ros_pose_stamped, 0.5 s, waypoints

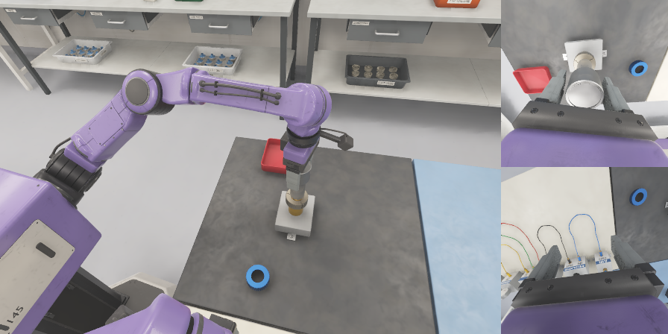R 586 -28 307, 0 0 -100, 0 100 0, 94. L 600 417 201, 0 0 -100, -17 -98 0, 66. Base. Camera 668 -23 756, -26 59 -76, 94 33 -7
right_pose: {position: {x: 0.5864, y: -0.0280, z: 0.3071}, orientation: {x: 0.000, y: 1.000, z: 0.000, w: 0.000}}
right_gripper: {position: 0.0940}
left_pose: {position: {x: 0.5999, y: 0.4166, z: 0.2014}, orientation: {x: -0.996, y: 0.087, z: -0.002, w: 0.001}}
left_gripper: {position: 0.0663}
base: {forward: 0.0000, left: 0.0000, turn_left: 0.000}

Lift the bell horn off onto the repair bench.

right_pose: {position: {x: 0.5865, y: -0.0278, z: 0.3069}, orientation: {x: 0.000, y: 1.000, z: 0.000, w: 0.000}}
left_pose: {position: {x: 0.5999, y: 0.4163, z: 0.2010}, orientation: {x: -0.999, y: 0.048, z: -0.002, w: 0.000}}
left_gripper: {position: 0.0435}
